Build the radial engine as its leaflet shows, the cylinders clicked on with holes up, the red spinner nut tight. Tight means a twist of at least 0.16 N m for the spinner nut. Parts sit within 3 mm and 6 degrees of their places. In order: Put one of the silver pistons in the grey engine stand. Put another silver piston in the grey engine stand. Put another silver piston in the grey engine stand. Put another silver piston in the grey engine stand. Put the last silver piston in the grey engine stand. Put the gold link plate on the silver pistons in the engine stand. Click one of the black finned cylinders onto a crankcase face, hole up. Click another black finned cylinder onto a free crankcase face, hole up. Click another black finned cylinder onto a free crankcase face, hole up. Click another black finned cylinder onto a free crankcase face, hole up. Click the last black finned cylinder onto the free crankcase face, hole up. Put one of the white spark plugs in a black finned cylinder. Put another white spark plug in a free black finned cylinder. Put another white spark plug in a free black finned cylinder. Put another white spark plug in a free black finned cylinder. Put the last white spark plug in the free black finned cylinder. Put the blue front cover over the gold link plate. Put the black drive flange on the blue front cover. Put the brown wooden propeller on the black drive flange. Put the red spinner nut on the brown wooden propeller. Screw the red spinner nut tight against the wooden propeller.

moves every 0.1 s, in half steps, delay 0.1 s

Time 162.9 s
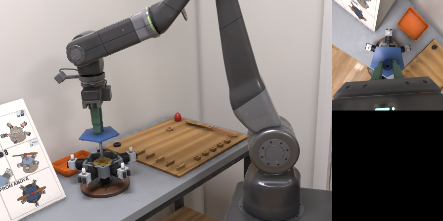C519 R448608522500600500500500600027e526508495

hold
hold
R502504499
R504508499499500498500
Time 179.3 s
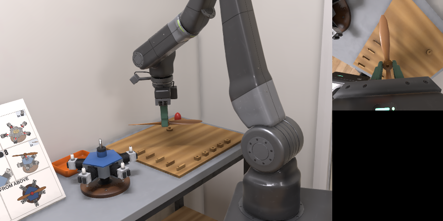C519 R490624568500600500498500600027e534508513

R419460412498456501500
R419458412499456503500
R419460412499456503500
R419460412500458500500
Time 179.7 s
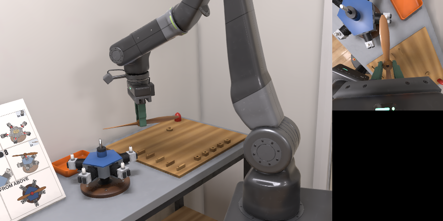C519 R473616550500600500466500594027e534506504

R422464413500458500500
R426470418498460501500
R430482423498462501500
R435494432498466501500
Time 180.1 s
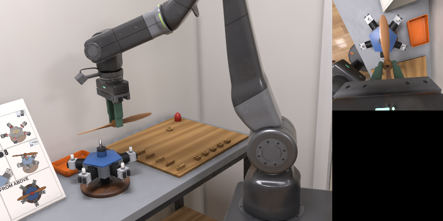C519 R457609532500600500439500580027e531506498

R452512449498476501500
R472524470498486501500
R489518487499492503500
R499506496
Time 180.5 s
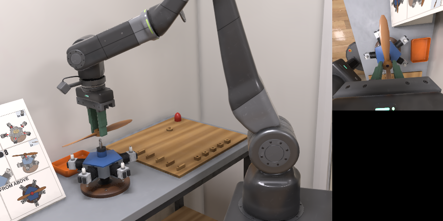C519 R447612522501600500427501569027e524508496

R503500501500500500500
hold
hold
R502498499
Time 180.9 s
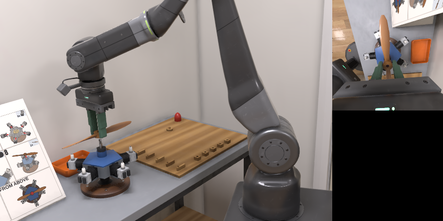C519 R447612522500600500427500568027e523509496

hold
R504498499
R504498501
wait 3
R502504499
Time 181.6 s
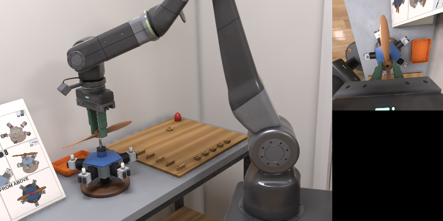C519 R448612522500600500427500568027e524509496

R502508499
R503512501
R503514501
R502516499
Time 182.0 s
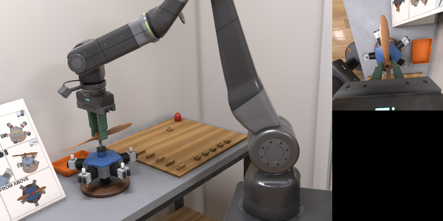C519 R448614523500600500427501568027e523509496

R502516499
R502518499
R502518499
R502518499
